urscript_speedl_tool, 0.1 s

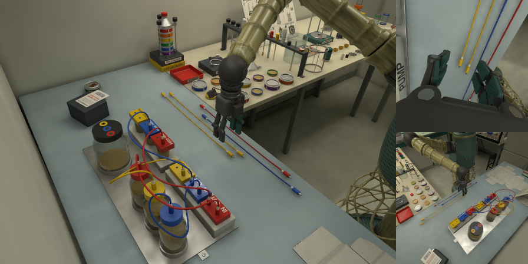R 108 637 798, 1 100 0, 82 -1 58, 60. Camera 737, 1 63 78, 100 -1 0

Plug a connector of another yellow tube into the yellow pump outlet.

speedl(in_tool([0.003, -0.005, 0.013, 0.00, 0.00, 0.00]), a=5)
rq_move(118)
